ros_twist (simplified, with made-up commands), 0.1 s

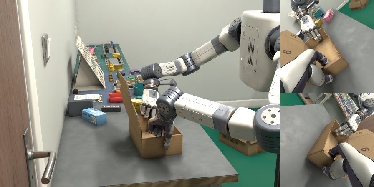R 485 -84 37, 25 9 -96, -12 99 6, 5, tips 15 35 123, 22 55 123, 6 55 122, -10 44 55, -22 41 51. L 460 134 46, 2 -4 -100, -12 99 -4, 21, tips 15 -29 124, 23 -64 126, 6 -65 125, -10 -40 65, -21 -39 60. Base. Camera 644 1303 582, -8 -95 -28, -100 9 -2

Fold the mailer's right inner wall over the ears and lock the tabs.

right_twist: {linear: {x: -0.001, y: 0.001, z: -0.007}, angular: {x: 0.00, y: 0.00, z: 0.00}}
right_gripper: {position: 0.000}
right_thumb: {thumb_x: 0.000, thumb_y: 0.000, thumb_z: 0.000}
right_index: {index_x: 0.000, index_y: 0.000, index_z: 0.000}
right_middle: {middle_x: 0.000, middle_y: 0.000, middle_z: 0.000}
right_ring: {ring_x: 0.000, ring_y: 0.000, ring_z: 0.000}
right_little: {little_x: 0.000, little_y: 0.000, little_z: 0.000}
left_twist: {linear: {x: 0.000, y: 0.000, z: 0.000}, angular: {x: 0.00, y: 0.00, z: 0.00}}
left_gripper: {position: 0.021}
left_thumb: {thumb_x: 0.000, thumb_y: 0.000, thumb_z: 0.000}
left_index: {index_x: 0.000, index_y: 0.000, index_z: 0.000}
left_middle: {middle_x: 0.000, middle_y: 0.000, middle_z: 0.000}
left_ring: {ring_x: 0.000, ring_y: 0.000, ring_z: 0.000}
left_little: {little_x: 0.000, little_y: 0.000, little_z: 0.000}
cmd_vel: {linear: {x: 0.000, y: 0.000}, angular: {z: 0.00}}
